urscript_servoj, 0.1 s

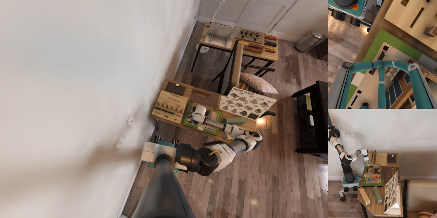R joints 59 60 -98 129 55 -74 83, 386 -228 80, 0 0 -100, 99 -14 0, 0, tips 0 -5 198, 2 2 198, -5 0 198. Torso joints 509. Base. Camera 28 0 1212, 35 8 -93, 20 -98 -1
servoj([1.0318, 1.0557, -1.7040, 2.2465, 0.9628, -1.2957, 1.4415])
rq_move(255)
set_thumb([0.000, -0.005, 0.198])
set_index([0.002, 0.002, 0.198])
set_middle([-0.005, 0.000, 0.198])
set_torso([0.509])
set_base([0.000, 0.000, 0.0000])

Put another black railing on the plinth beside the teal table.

servoj([1.0534, 0.8908, -1.6943, 2.1948, 0.9838, -1.3603, 1.5344])
set_thumb([0.000, -0.012, 0.198])
set_index([0.007, 0.005, 0.197])
set_middle([-0.008, 0.004, 0.197])
